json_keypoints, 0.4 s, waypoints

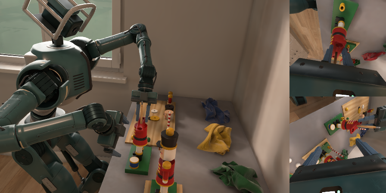R 356 -284 979, 26 63 -73, 10 73 67, 110. L 404 -61 936, -1 -51 -86, 100 0 -1, 29. Base. Camera 500 -1062 1501, -8 91 -41, 99 11 5
{"right": {"points": [324.8, -359.7, 1065.8, 350.0, -331.3, 934.8, 362.6, -236.0, 1022.3]}, "left": {"points": [405.1, 0.0, 1039.7, 428.2, -60.8, 936.0, 379.4, -60.6, 936.5]}, "base": [0.0, 0.0, 0.000]}

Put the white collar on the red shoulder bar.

{"left": {"points": [405.3, 0.0, 1039.9, 434.4, -60.8, 936.1, 373.5, -60.6, 936.7]}, "base": [-0.1, 0.1, 0.000]}
